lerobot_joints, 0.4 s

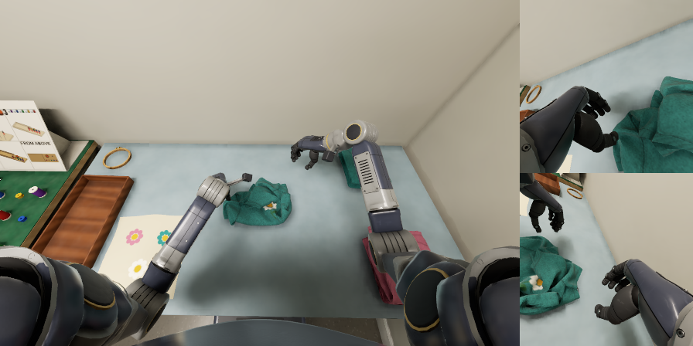R joints 35 37 -40 81 54 -81 -36, 543 -153 174, -4 11 -99, 66 75 6, 40, tips 14 20 125, 21 74 126, 4 75 125, -13 75 122, -28 77 109. L joints 51 12 -78 99 -12 -74 54, 470 130 77, 1 -11 -99, -93 -37 3, 40, tips 15 -20 124, 21 -74 125, 4 -74 125, -13 -76 122, -28 -77 110. Torso joints 683. Base. Head 0 55. Camera 106 0 733, 57 0 -82, 0 -100 0
{"right_j1.pos": 34.8, "right_j2.pos": 37.0, "right_j3.pos": -40.2, "right_j4.pos": 81.4, "right_j5.pos": 53.6, "right_j6.pos": -80.7, "right_j7.pos": -35.8, "right_grip.pos": 41, "right_thumb_x.pos": 14.4, "right_thumb_y.pos": 19.8, "right_thumb_z.pos": 124.6, "right_index_x.pos": 21.0, "right_index_y.pos": 73.9, "right_index_z.pos": 125.8, "right_middle_x.pos": 4.1, "right_middle_y.pos": 74.7, "right_middle_z.pos": 125.2, "right_ring_x.pos": -12.9, "right_ring_y.pos": 74.6, "right_ring_z.pos": 121.9, "right_little_x.pos": -27.9, "right_little_y.pos": 77.5, "right_little_z.pos": 108.8, "left_j1.pos": 50.9, "left_j2.pos": 12.1, "left_j3.pos": -77.6, "left_j4.pos": 98.6, "left_j5.pos": -12.1, "left_j6.pos": -74.4, "left_j7.pos": 53.9, "left_grip.pos": 41, "left_thumb_x.pos": 15.3, "left_thumb_y.pos": -19.5, "left_thumb_z.pos": 124.1, "left_index_x.pos": 20.9, "left_index_y.pos": -73.9, "left_index_z.pos": 125.1, "left_middle_x.pos": 4.4, "left_middle_y.pos": -74.5, "left_middle_z.pos": 125.2, "left_ring_x.pos": -12.9, "left_ring_y.pos": -75.5, "left_ring_z.pos": 122.0, "left_little_x.pos": -27.9, "left_little_y.pos": -76.7, "left_little_z.pos": 109.6, "t1.pos": 683.2, "forward.pos": 0.0, "left.pos": 0.0, "turn_left.pos": 0.0, "pan.pos": 0.0, "tilt.pos": 55.0}

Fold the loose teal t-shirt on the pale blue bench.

{"right_j1.pos": 29.0, "right_j2.pos": 40.2, "right_j3.pos": -40.8, "right_j4.pos": 74.7, "right_j5.pos": 53.0, "right_j6.pos": -77.5, "right_j7.pos": -34.6, "right_grip.pos": 41, "right_thumb_x.pos": 14.5, "right_thumb_y.pos": 19.5, "right_thumb_z.pos": 124.7, "right_index_x.pos": 21.0, "right_index_y.pos": 74.1, "right_index_z.pos": 125.9, "right_middle_x.pos": 4.3, "right_middle_y.pos": 74.0, "right_middle_z.pos": 125.8, "right_ring_x.pos": -12.9, "right_ring_y.pos": 74.5, "right_ring_z.pos": 121.9, "right_little_x.pos": -27.9, "right_little_y.pos": 77.3, "right_little_z.pos": 108.8, "left_j1.pos": 42.5, "left_j2.pos": 13.7, "left_j3.pos": -74.2, "left_j4.pos": 90.1, "left_j5.pos": -15.0, "left_j6.pos": -73.2, "left_j7.pos": 66.7, "left_grip.pos": 42, "left_thumb_x.pos": 15.4, "left_thumb_y.pos": -19.2, "left_thumb_z.pos": 124.2, "left_index_x.pos": 20.9, "left_index_y.pos": -73.1, "left_index_z.pos": 125.4, "left_middle_x.pos": 4.4, "left_middle_y.pos": -74.7, "left_middle_z.pos": 125.3, "left_ring_x.pos": -12.9, "left_ring_y.pos": -75.1, "left_ring_z.pos": 122.0, "left_little_x.pos": -27.8, "left_little_y.pos": -76.5, "left_little_z.pos": 109.6, "t1.pos": 683.2, "forward.pos": 0.0, "left.pos": -0.2, "turn_left.pos": 0.0, "pan.pos": 0.0, "tilt.pos": 55.0}
